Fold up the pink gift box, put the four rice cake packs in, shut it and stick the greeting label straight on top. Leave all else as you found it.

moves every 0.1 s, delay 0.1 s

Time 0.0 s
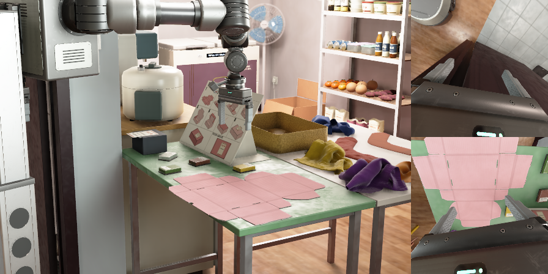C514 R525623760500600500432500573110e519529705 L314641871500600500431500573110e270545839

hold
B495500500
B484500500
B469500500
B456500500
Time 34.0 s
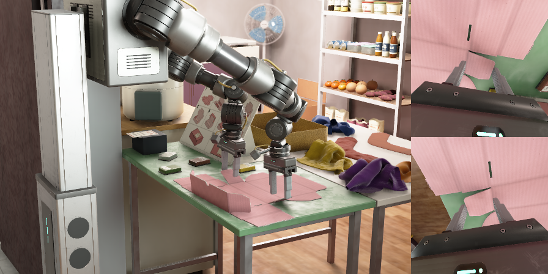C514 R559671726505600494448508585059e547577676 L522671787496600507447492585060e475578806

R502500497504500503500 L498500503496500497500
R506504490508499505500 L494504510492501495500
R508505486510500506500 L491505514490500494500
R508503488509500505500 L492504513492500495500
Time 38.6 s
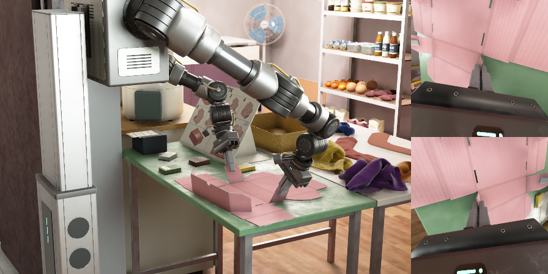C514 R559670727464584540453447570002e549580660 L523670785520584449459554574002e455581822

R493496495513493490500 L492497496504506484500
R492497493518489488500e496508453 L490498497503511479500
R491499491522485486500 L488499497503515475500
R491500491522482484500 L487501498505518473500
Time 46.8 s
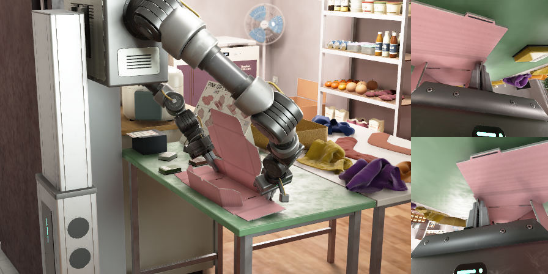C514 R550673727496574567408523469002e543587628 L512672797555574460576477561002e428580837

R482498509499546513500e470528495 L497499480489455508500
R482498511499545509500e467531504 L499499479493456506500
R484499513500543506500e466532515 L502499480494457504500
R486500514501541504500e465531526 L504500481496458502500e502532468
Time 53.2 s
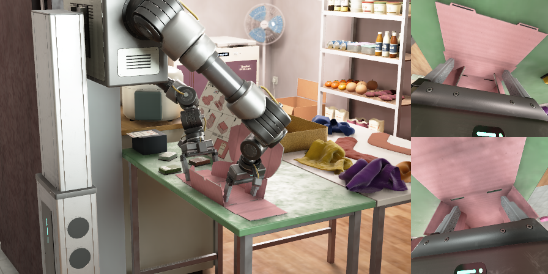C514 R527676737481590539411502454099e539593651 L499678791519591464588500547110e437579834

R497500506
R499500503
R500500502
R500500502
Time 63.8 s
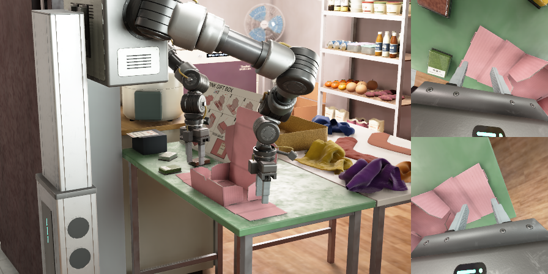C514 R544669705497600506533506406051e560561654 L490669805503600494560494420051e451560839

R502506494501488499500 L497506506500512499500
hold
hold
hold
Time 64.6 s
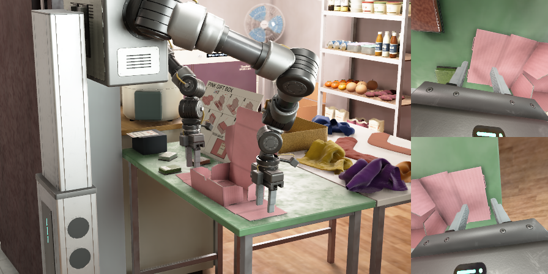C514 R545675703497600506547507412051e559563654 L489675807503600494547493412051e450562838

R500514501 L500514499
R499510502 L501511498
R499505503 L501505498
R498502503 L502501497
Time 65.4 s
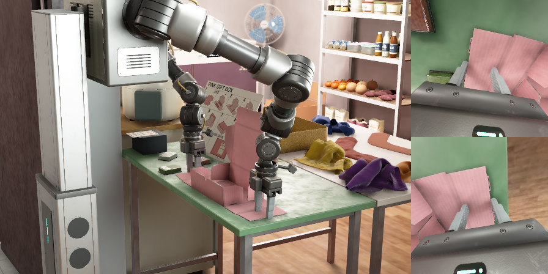C514 R544679705497600506547506412052e557567657 L490679806503600494547494412052e452566835

L502499497
R499498502 L502498497
R498496502499499500500 L502496497501500500500
R498493503498499499500 L501493497502500501500
R498490504496500498500 L502490496504500502500
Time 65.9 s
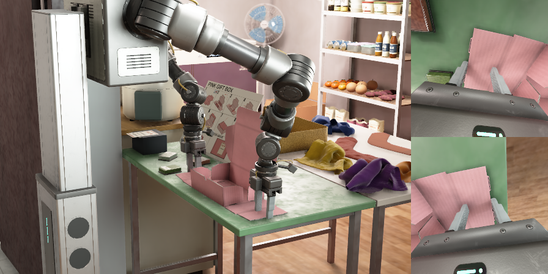C514 R544678705498600504548505412052e557566658 L490678806502600496547496412052e453565835

R498487505495500497500 L503487495505500503500
R497485507494500496500 L504485493506500503500
R496485509494500496500 L505485492507500503500
R494485511494500497500 L507485489506500503500
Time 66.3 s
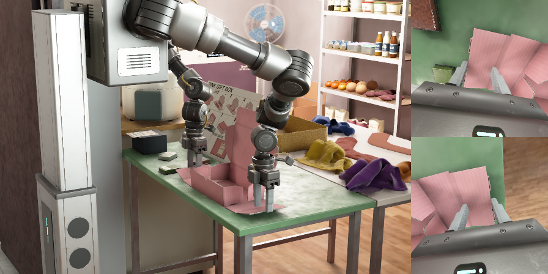C514 R544674705502600497547496412052e557564663 L490674805498600504547504412052e457563834

R493486513496500498500 L508486487504500502500
R492486515 L509486485
R492487516502500501500 L509487484498500499500
R492490516504500502500 L509489484495500498500
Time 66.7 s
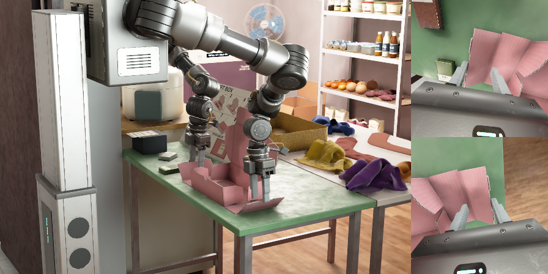C514 R542668709506599489547488412052e556561672 L492668801494599511547512413052e465561830

R492493514505499503500 L507493486495501497497
R495496509504499503500 L505496492496501497500
R499499502504500502486 L502499498496500498486
R504501491504500502500 L496501508496500498500
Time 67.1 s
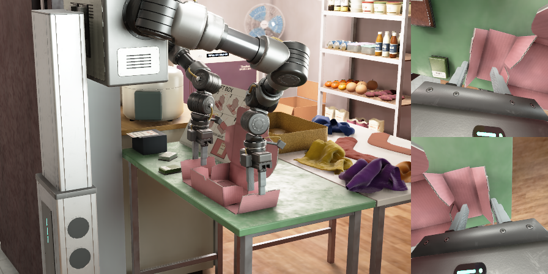C514 R539664714503600494547493412052e557560673 L495664796497600506547507412049e465559830

R509502481506500503460e510496467 L490502518494500497473e475494520
R514500472512500508500 L485500527487500493500
R518497468520500510482 L483496533481500488482
R522499470526500503500 L486499536483499481500
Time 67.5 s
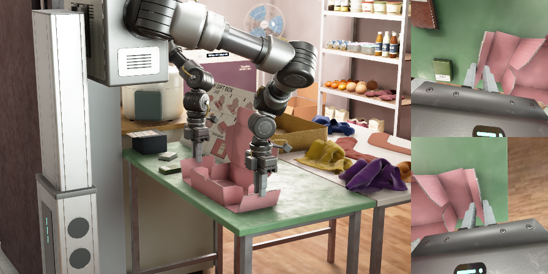C514 R544665706495600508547509412008e562558648 L491665805505600492547491412008e446556843

R524504475527501494500 L493503535490498475500
R524508485527502487495 L500509530497498470500
R524512493527503483500 L506512525501497468500
R519517500524504483500 L510517517502496471500
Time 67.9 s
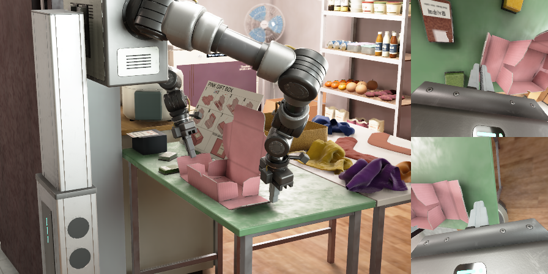C514 R554666698505590544549536421000e554563618 L489666817540590480539463416005e419561848

R514521505520504485500 L511521510502496475490
R509520507516503488500 L510521503502498480500
R505517507512502491500 L508519500502498486500
R502510504507501494500e491516504 L505512499502499492500
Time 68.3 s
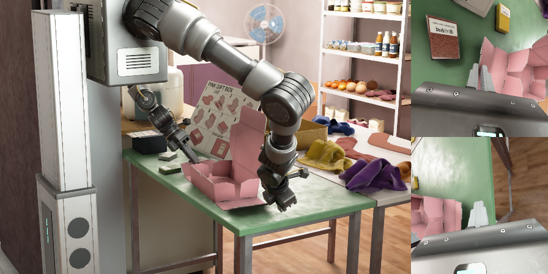C514 R559673699522574563553545428000e547574613 L493673821565574483530454417007e413570844

hold
hold
hold
hold
hold
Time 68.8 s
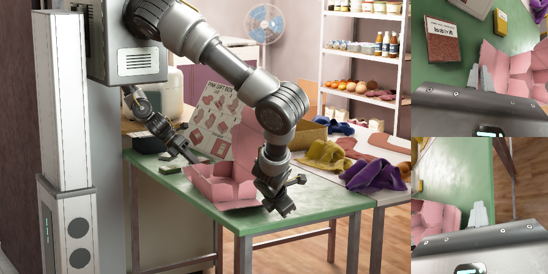C514 R559676700526569567555547431000e545578614 L494675821571569484527453416007e412574842

L500503498500500501510
hold
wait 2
R500496500500500500510 L500498499501500500505
R498488499500500500509 L500493499
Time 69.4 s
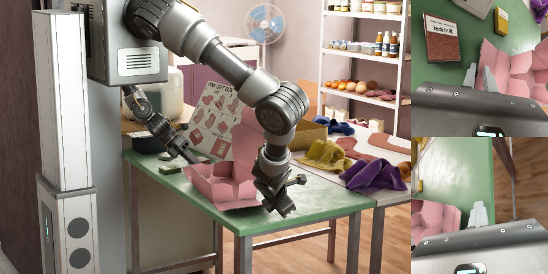C514 R559676700526569567555547431000e545577614 L494676821571569484527453416022e412574842

R496482498500500500520 L500488500500500500508
R494481498 L500487500
R489486499497500502522 L500490500501501504507
R482493502492501506500 L501496498503502510500e513486507
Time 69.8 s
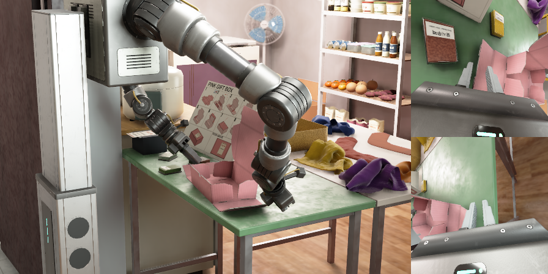C514 R557669699526570567554547430027e546573610 L494671821570569484528453416036e411571844

R475499506485503511510 L502501497505504518507
R468502509477504515500 L503504494506506526500
R464502512472505517509e528485562 L503504494507508532505
R464501512469506517500e527486584 L503504495507509535500
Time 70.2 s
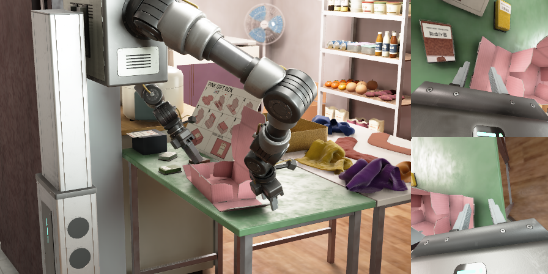C514 R547668701517584551546539420040e551570617 L495671819552584486532465412044e420565846

R470500510471506515503e517490586 L502503497507508532503
R477499507476505512500e506495571 L501501498505506526500
R485499504484503507500 L499500498503504517500
R491499501492502503500 L500499498502502509500
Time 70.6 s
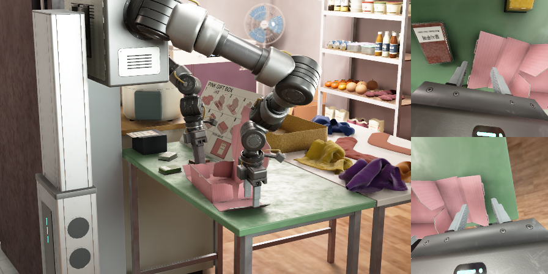C514 R535669706500599516533515407052e558566647 L496673818511599490532487406052e446560841

R496500499497501501500 L499499498
hold
hold
hold
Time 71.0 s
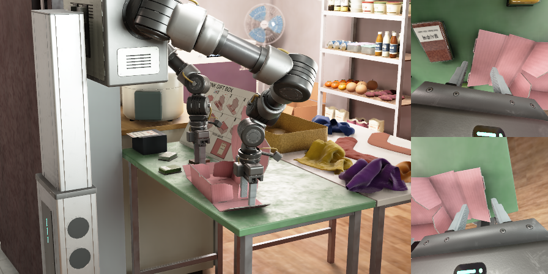C514 R532668706498600508531509405052e558566653 L495672817503600492532492405052e452560838

hold
R500500500
L500500500
hold
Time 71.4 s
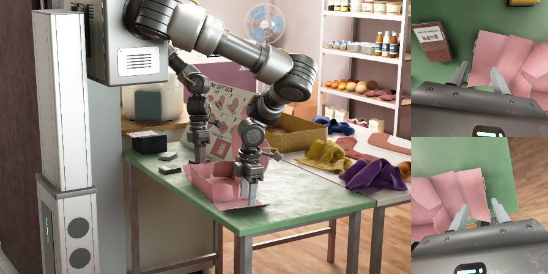C514 R532668706498600508531509405052e558566654 L496672817503600492532492405052e452560838

hold
R502498499500500500477 L501496502500500500477
R504496498500500500460 L502491504500500500460
R508496497501500500460 L505490507499500499460
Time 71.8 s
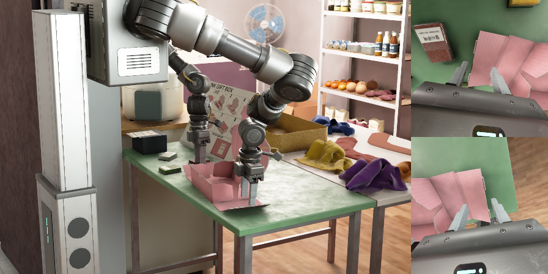C514 R533668706498600508531509405052e558566653 L496671818503600492531492405050e452560838

R512497495503500499460 L507492511498500497464
R518498492508500496470 L509495517496500492500
R523499489513500493478 L512497521494500487486
R521499488516501492500 L511498521493499484500
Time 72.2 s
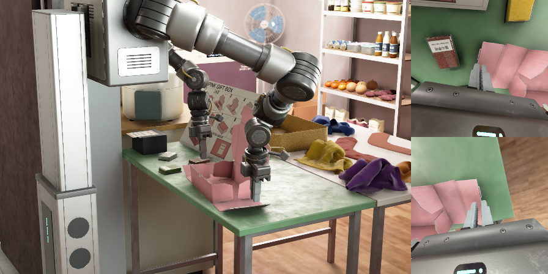C514 R540667703503598519532517407000e559564641 L500668825513598487530483406000e446558842

R517500490516501491500 L509499517493499483500
R509503494514501492500 L505503510494500485500
R503509498511500493500 L501509504495500487500
R500515501509500494500 L500514501496499489500
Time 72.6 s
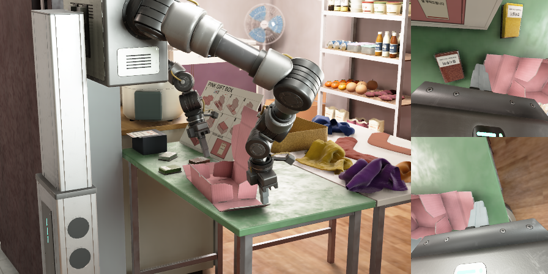C514 R545668700514592537534531411000e555567625 L503670829533592478525469408000e435561845

R500518501508501494500 L500517500497499491500
R500517500507501495500 L500516499498500493500
R500512499505500497500 L500512499499500495500
R500507500 L500506500
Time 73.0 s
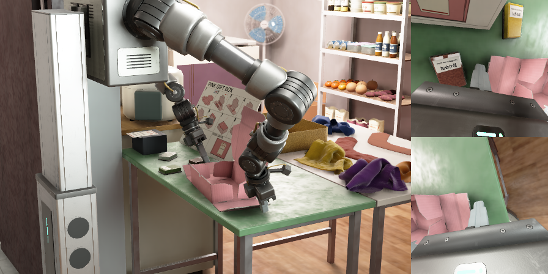C514 R545674700520588544535536414000e551573621 L503675829542587476523464410000e432566843

hold
hold
R500500500
L500500499
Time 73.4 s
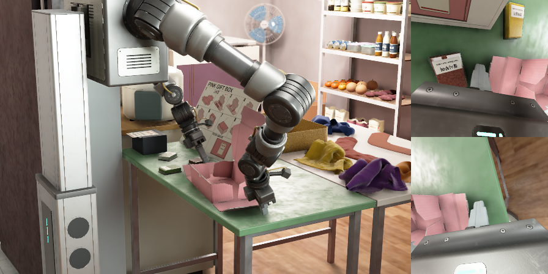C514 R545676700520587545536537414000e550574621 L503677829543587476523463410000e431568843

hold
hold
L500500499
hold
hold
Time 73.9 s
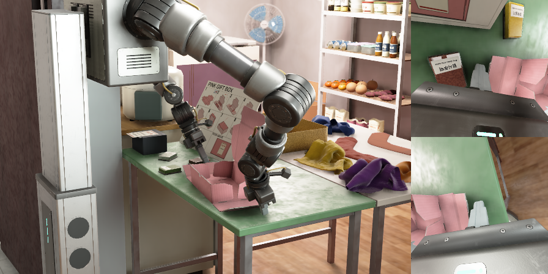C514 R545676700520587545536537414000e550574621 L503677829543587476523463410000e432568843

hold
R499499502504500499500 L501499498497500497500
R499499505509500499500 L502499496493500494500
R498499506513500498500 L502499493491501490500
R497498509514500495500e489512492 L503497490492501488500
